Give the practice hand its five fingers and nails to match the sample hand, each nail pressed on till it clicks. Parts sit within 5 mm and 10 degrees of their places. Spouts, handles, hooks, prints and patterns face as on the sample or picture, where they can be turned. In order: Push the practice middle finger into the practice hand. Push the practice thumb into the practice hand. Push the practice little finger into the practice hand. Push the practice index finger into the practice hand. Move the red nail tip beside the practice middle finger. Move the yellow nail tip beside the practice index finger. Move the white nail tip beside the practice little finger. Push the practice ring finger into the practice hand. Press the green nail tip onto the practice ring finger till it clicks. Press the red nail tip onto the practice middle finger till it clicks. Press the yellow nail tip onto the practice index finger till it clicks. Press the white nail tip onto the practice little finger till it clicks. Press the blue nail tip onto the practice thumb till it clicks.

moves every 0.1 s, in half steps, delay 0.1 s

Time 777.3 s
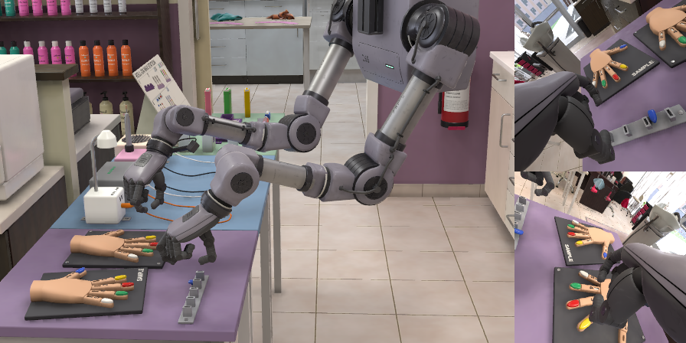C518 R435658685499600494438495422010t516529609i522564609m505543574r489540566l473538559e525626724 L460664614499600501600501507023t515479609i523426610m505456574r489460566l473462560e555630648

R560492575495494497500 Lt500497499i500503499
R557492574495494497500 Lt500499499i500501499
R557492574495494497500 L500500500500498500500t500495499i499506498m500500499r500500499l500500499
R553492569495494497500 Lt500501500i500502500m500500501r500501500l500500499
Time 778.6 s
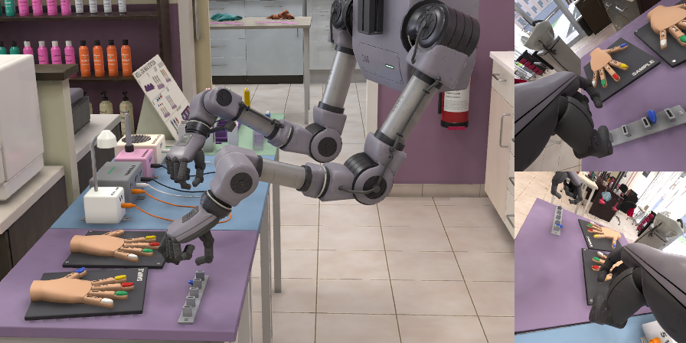C518 R455654710502599488443492418010t516529609i522564609m505543574r489540566l473538559e539637748 L460664614499600501600501508017t516476609i523431609m505456574r489460567l473462560e556631648

L512500484500498500500 B501498494
L515500481500496500500 B502497491
L520500477500496500500 B502496489
L524500469500494500500 B502495487
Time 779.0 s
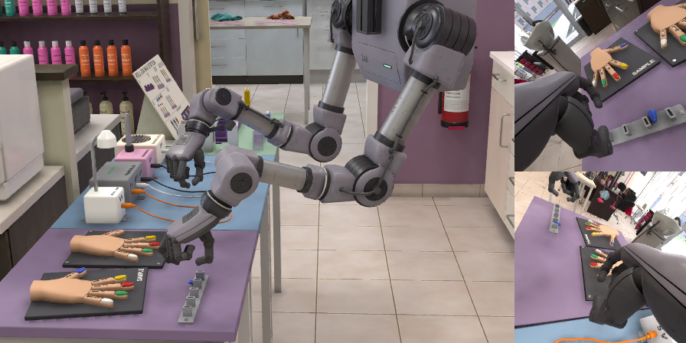C518 R454654714502599488441492419010t516529609i522564609m505543574r489540566l473538559e539637750 L460664613499600501600501508017t516476609i523431609m505456574r489460567l473462560e556632647

L530500463500494500500 B503495485
L536502461500494500500 B503494483
L535500457500492500500 B503494481
L538500454500490500500 B504493479
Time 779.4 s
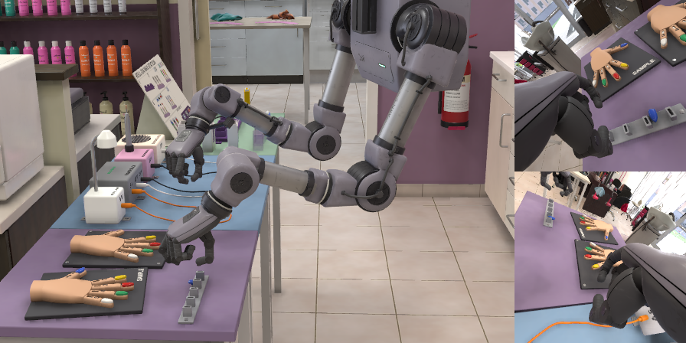C518 R453654723502599488437492423010t516529609i522564609m505543574r489540566l473538559e540637755 L460664613499600501600501508017t516476609i523431609m505456574r489460567l473462560e557634644

L541500451500492500500 B504493478
L542500449500492500500 B504492478
L544500448500490500500 B504492478
L544500448500490500500 B504492477
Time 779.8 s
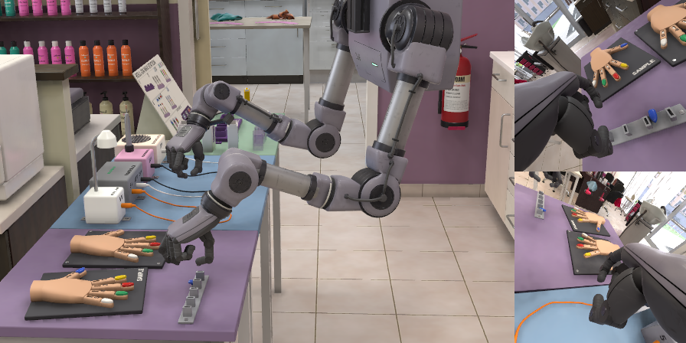C518 R451654735501599488432492427010t516529609i522564609m505543574r489540566l473538559e540637761 L460664613498600501600502508017t516476609i523431609m505456574r489460567l473462560e559636639

L542500449500492500500 B504492477
L544500446500492500500 B505492477
L543500451500490500500 B504493478
L540500454500490500500 B504493479
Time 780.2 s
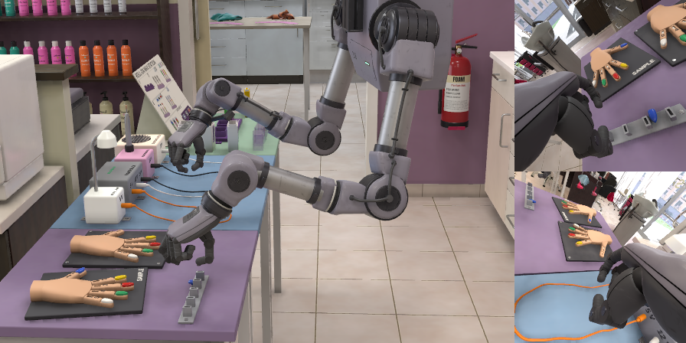C518 R451654747500599488427492432010t516529609i522564609m505543574r489540566l473538559e542637767 L460664613498600501600502508017t516476609i523431609m505456574r489460567l473462560e562635631

L538500454500492500500 B504493480
L532500461500494500500 B503494482
L528500464500494500500 B503495484
L527500466500494500500 B503495486
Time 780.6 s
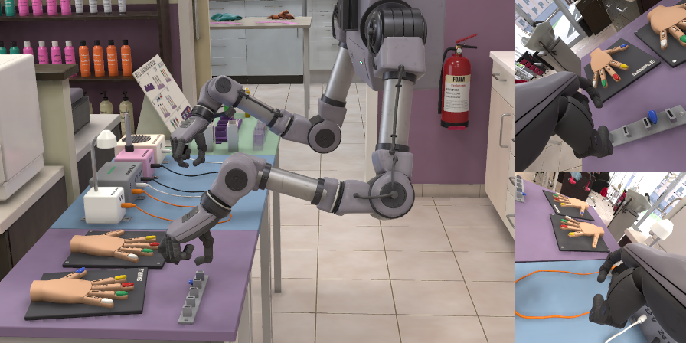C518 R451654757499599488423492436010t516529609i522564609m505543574r489540566l473538559e543637771 L460664613498600500600502508017t516476609i523431609m505456574r489460567l473462560e564632624

L521500474500496500500 B502496489
L517500480500496500500 B501497491
L514500485 B501498493
L509500489 B501498496
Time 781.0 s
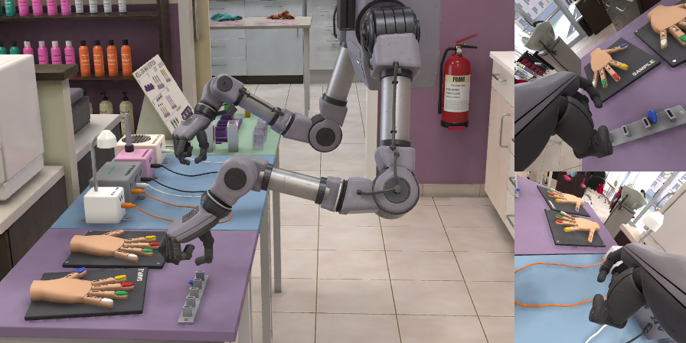C518 R452654762499599488422492438010t516529609i522564609m505543574r489540566l473538559e544637774 L460664614498600501600502508017t516476609i523431609m505456574r489460567l473462560e565629619

hold
hold
hold
L501508510500502500500
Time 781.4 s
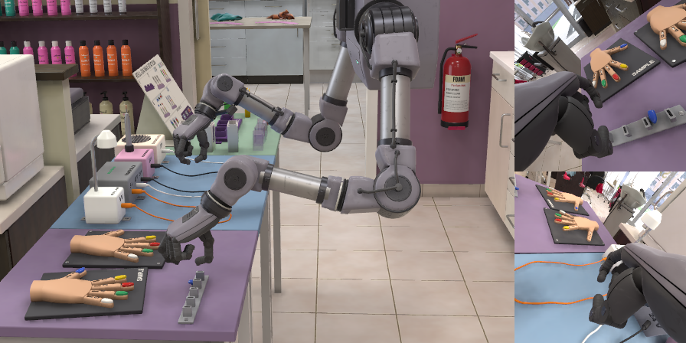C518 R452654762499599488422492439010t516529609i522564609m505543574r489540566l473538559e544637774 L460664613498600501600502508017t516476609i523431609m505456574r489460567l473462560e565629619

L502518525500504500500
L504526539500506500500
L506530544500508500500
L503532543499508498500
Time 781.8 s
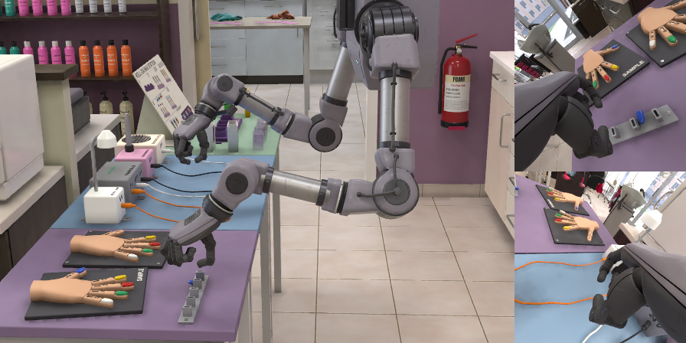C518 R452654762499599488422492439010t516529609i522564609m505543574r489540566l473538559e544637774 L461669621498600501600502503017t516476609i523431609m505456574r489460567l473462560e566633627

L503532543499508498500
L503526537500506500500
L504518526500504500500
L502510512
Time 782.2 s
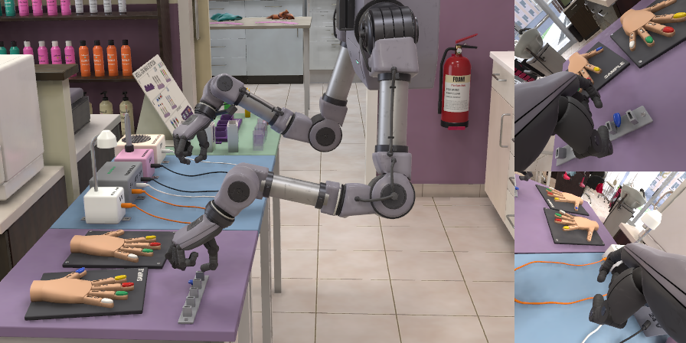C518 R452654762499599488422492439010t516529609i522564609m505543574r489540566l473538559e544637774 L462674628499600500600501499017t516476609i523431609m505456574r489460567l473462560e566636636

L499502504500502500500
hold
hold
L498506501500492500500
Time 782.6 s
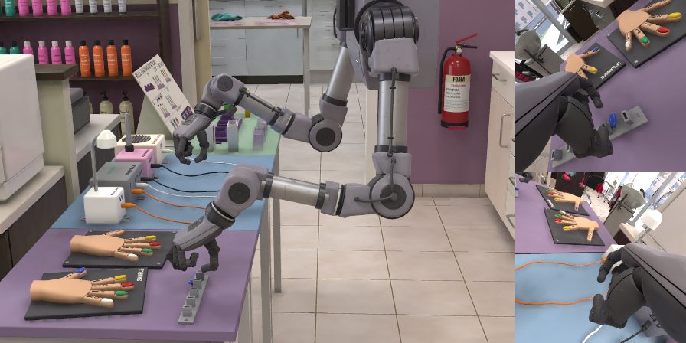C518 R452654762499599488422492439010t516529609i522564609m505543574r489540566l473538559e544637774 L462675629499600500600501498017t516476609i523431609m505456574r489460567l473462560e566637637

L497510503500484500500
L497516505498484501500
L497518505498488501500
L499520503500492500500
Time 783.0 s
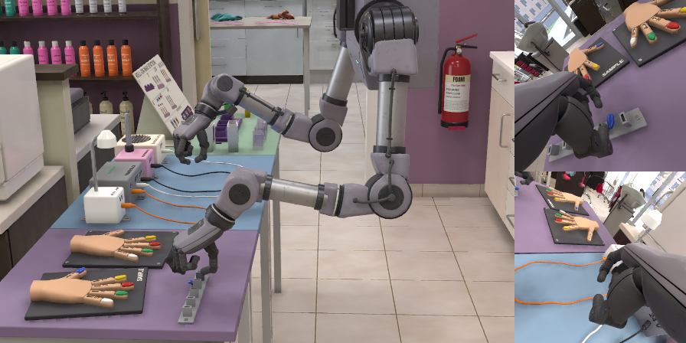C518 R452654762499599488422492439010t516529609i522564609m505543574r489540566l473538559e544637774 L461678630499600500600501508017t516476609i523431609m505456574r489460567l473462560e566638642

L500520500
L499518498
L500516500
L500510500
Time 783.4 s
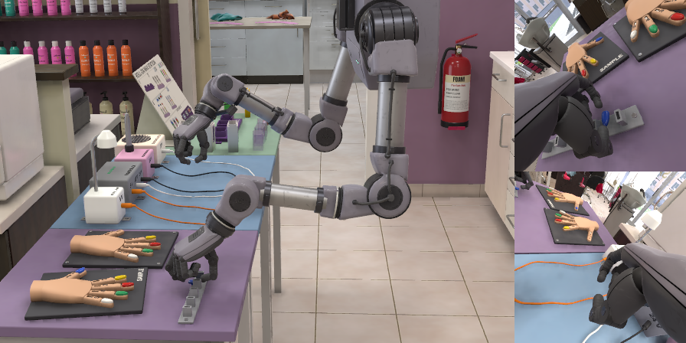C518 R452654762499599488422492439010t516529609i522564609m505543574r489540566l473538559e544637774 L461682630499600500600501510017t516476609i523431609m505456574r489460567l473462560e565638643

hold
hold
L500500500500502500500
L501500502500504500500
L501500502500504500500
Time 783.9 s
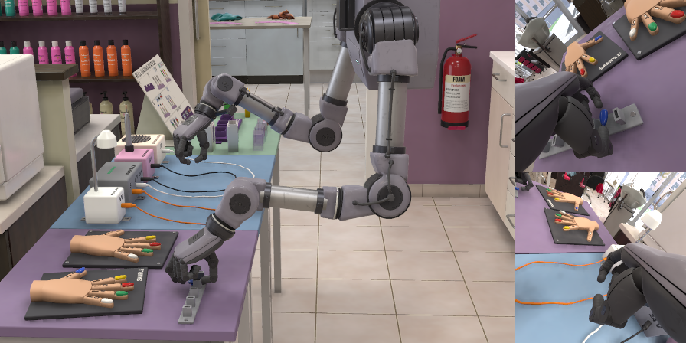C518 R452654762499599488422492439010t516529609i522564609m505543574r489540566l473538559e544637774 L461682630499600500600501509017t516476609i523431609m505456574r489460567l473462560e566638643

L502500499500504500500
L502500499500504500500
L500500500500504500500
L500500500500504500500
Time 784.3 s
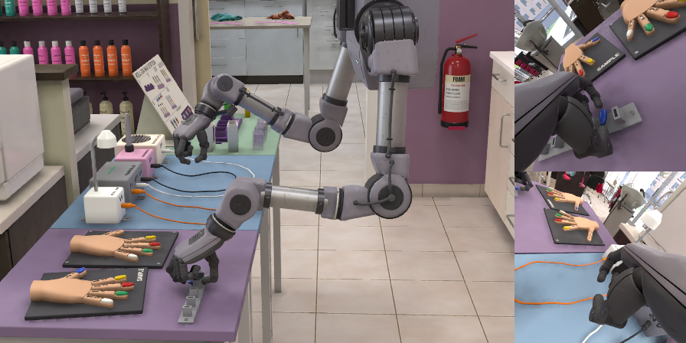C518 R452654762499599488422492439010t516529609i522564609m505543574r489540566l473538559e544637774 L461682630499600500600501506017t516476609i523431609m505456574r489460567l473462560e566638642

L500500500500504500500
L500500500500504500500
L500500500500504500500
L501500502500504500500
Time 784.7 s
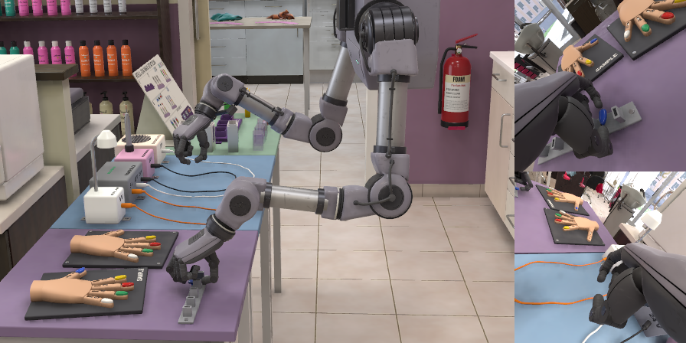C518 R452654762499599488422492439010t516529609i522564609m505543574r489540566l473538559e544637774 L461682630499600500600501503017t516476609i523431609m505456574r489460567l473462560e566638641

L501500502500504500500
L502500499500504500500
L502500499500504500500
L501500502500506500500
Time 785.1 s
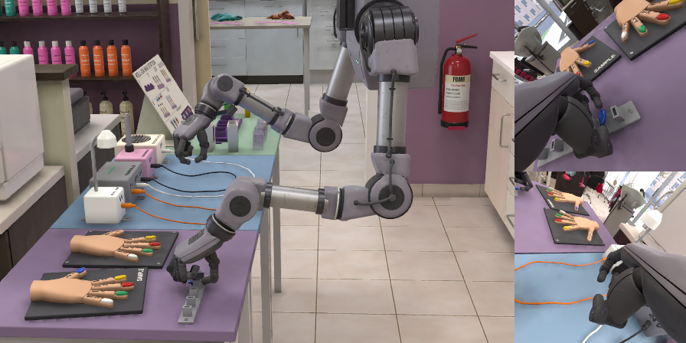C518 R452654762499599488422492439010t516529609i522564609m505543574r489540566l473538559e544637774 L461682630499600500600501500017t516476609i523431609m505456574r489460567l473462560e566638641

hold
L500500500502504499500
L500500500502504499500
hold
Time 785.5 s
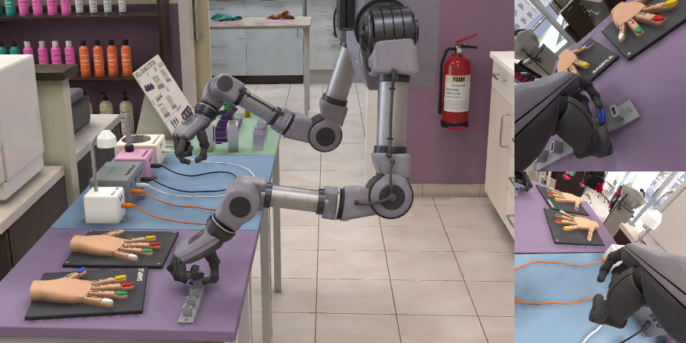C518 R452654762499599488422492439010t516529609i522564609m505543574r489540566l473538559e544637774 L461682630499600501600501496017t516476609i523431609m505456574r489460567l473462560e566637640

hold
Lt500498500i500501500
Lt500495500i500505500
hold
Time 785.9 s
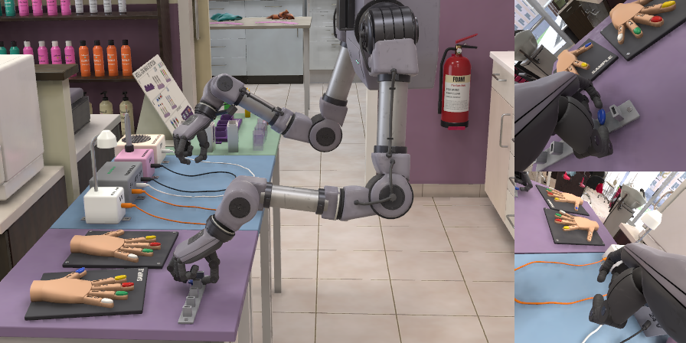C518 R452654762499599488422492439010t516529609i522564609m505543574r489540566l473538559e544637774 L461682630499600501600501496016t516475609i523432609m505456574r489460567l473462560e566637640

Li500505500
Li500505500
Lt500502499i500501499r500500499
Lt501499498i500502498m500500498r500500497l500500498
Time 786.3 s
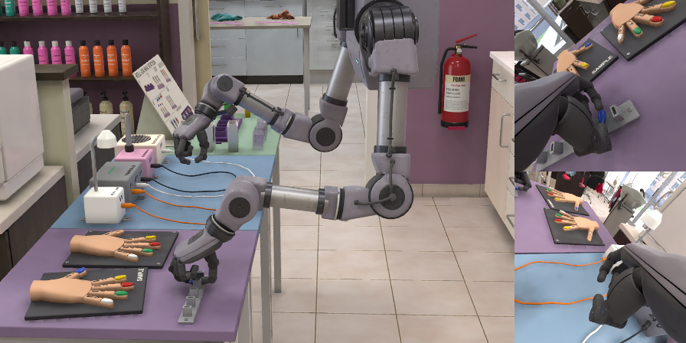C518 R452654762499599488422492439010t516529609i522564609m505543574r489540566l473538559e544637774 L461682630499600501600501496011t515473609i522437610m505456574r489460566l473462560e566637640

Lt501497498m500500497
Lt500496499i499504499m500500497r500500497l500500497
Lm500500497r500500497
Lm500500497r500500497l500500498
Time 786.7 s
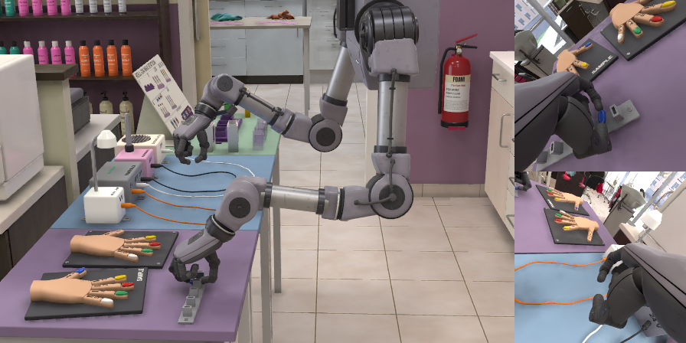C518 R452654762499599488422492439010t516529609i522564609m505543574r489540566l473538559e544637774 L461682630499600501600501496011t515473608i522437609m505456571r489460563l473462557e566637640

Lm500500497r500500497l500500498
Lm500500497r500500497l500500498
L502498499m500500497r500499498l500500498
L502488499
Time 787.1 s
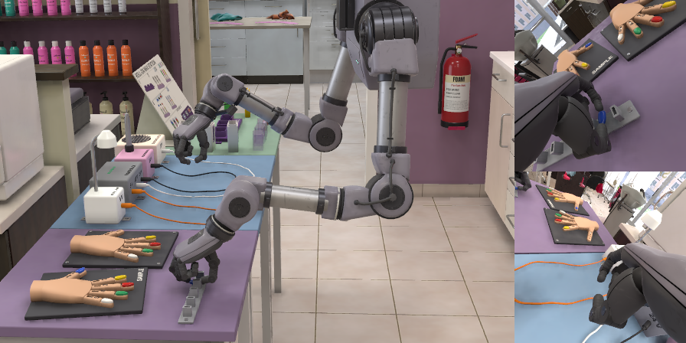C518 R452654762499599488422492439010t516529609i522564609m505543574r489540566l473538559e544637774 L461682630499600501600501496011t515473608i522438609m505456567r489460559l473462555e566637639

L500478500t501496499m500499498r500499499l500499498
L498468501
L496466501500496500500
L491478505500488500500
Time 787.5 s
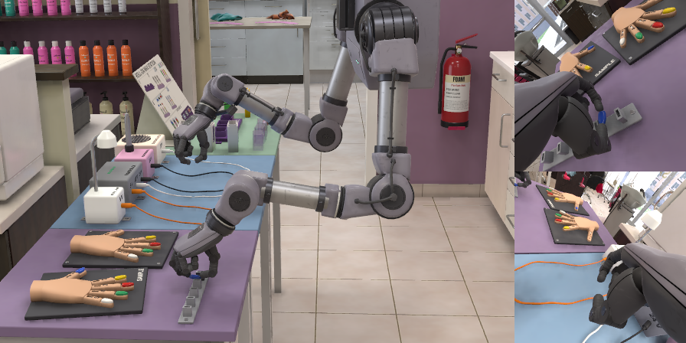C518 R452654762499599488422492439010t516529609i522564609m505543574r489540566l473538559e544637774 L461677630499600500600501496011t515473608i522438609m505455565r488459558l473461553e566637638

L484492509500480500500
L481496512500476500500
L480498510500474500500
L482500510500474500500
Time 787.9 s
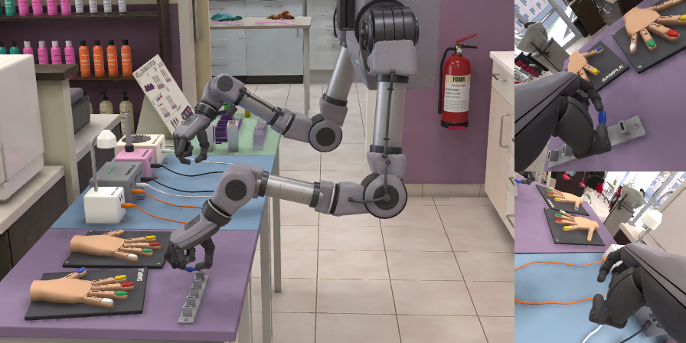C518 R452654762499599488422492439010t516529609i522564609m505543574r489540566l473538559e544637774 L458675632499600501599501511011t515473608i522438609m505455565r488459558l473461552e562639646

L480500510500474500500
L480500510498474501500
L480500510498474501500
L482500510500476500500
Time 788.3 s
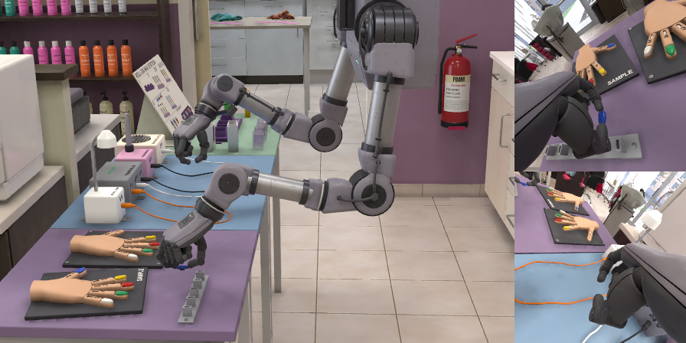C518 R452654762499599488422492439010t516529609i522564609m505543574r489540566l473538559e544637774 L454675634498600500595501531011t515473608i522438609m505455565r488459558l473461552e556639655

L482500510500476500500
L482500510500474500500
L482500510500474500500
L484508509498478501500
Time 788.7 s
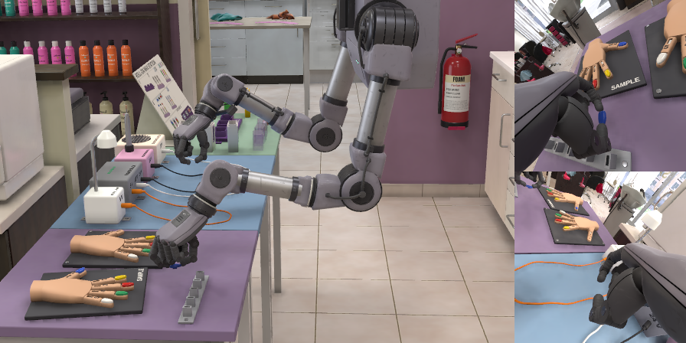C518 R452654762499599488422492439010t516529609i522564609m505543574r489540566l473538559e544637774 L450675637498600501587501548011t515473608i522438609m505455565r488459558l473461552e551639662

L487514506498484501500
L493522504500492500500
L498528501
L500528500
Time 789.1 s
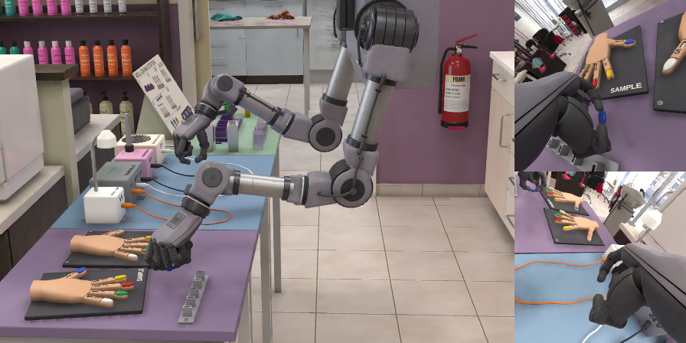C518 R452654762499599488422492439010t516529609i522564609m505543574r489540566l473538559e544637774 L448678638498600500582501557011t515473608i522438609m505455565r488459558l473461552e549638665

L502526499
L500516500
hold
hold
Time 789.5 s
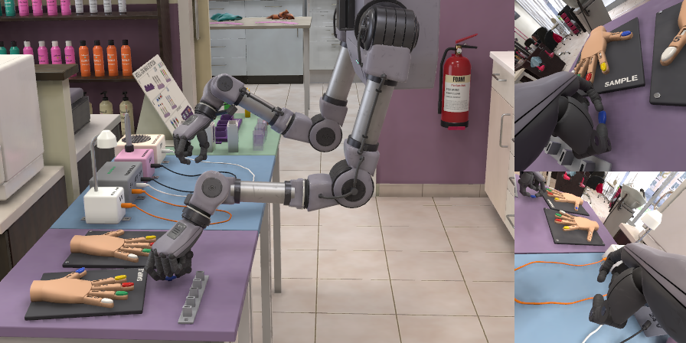C518 R452654762499599488422492439010t516529609i522564609m505543574r489540566l473538559e544637774 L448683638498600500582501557011t515473608i522438609m505455565r488459558l473461552e549638665

hold
L500502500
L500504500500498500500
L500504500
L500504500499500498500
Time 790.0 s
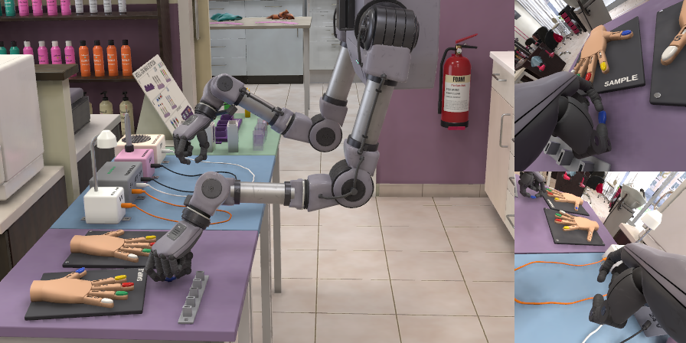C518 R452654762499599488422492439010t516529609i522564609m505543574r489540566l473538559e544637774 L448683638498600500582501558011t515473608i522438609m505455565r488459558l473461552e549638665

hold
L500500500500500500500
hold
hold
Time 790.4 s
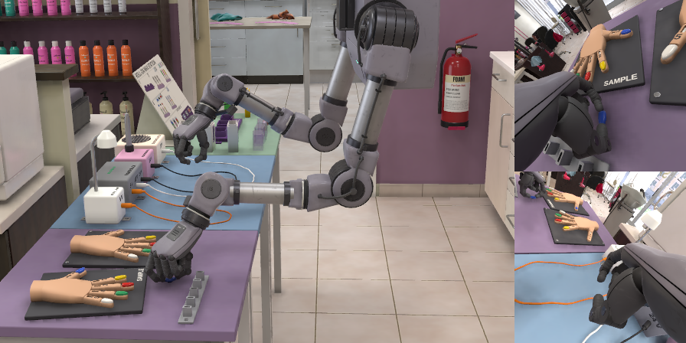C518 R452654762499599488422492439010t516529609i522564609m505543574r489540566l473538559e544637774 L448684638499600500582501557011t515473608i522438609m505455565r488459558l473461552e549638665

Lt501498499i500502499
Lt499500500i500501500
Lt500501500i500499500
hold
